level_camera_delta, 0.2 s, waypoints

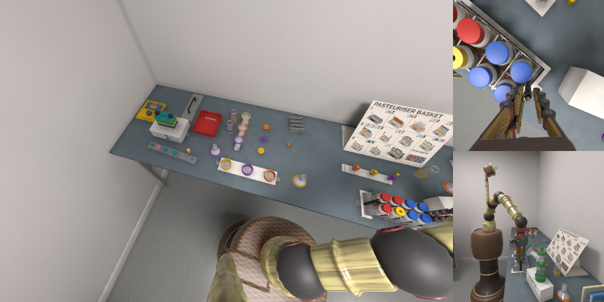R 927 796 101, 0 100 0, 91 0 42, 19. Base. Camera 893, 0 88 47, 100 1 0

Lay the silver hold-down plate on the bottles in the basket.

R498466503500500500500
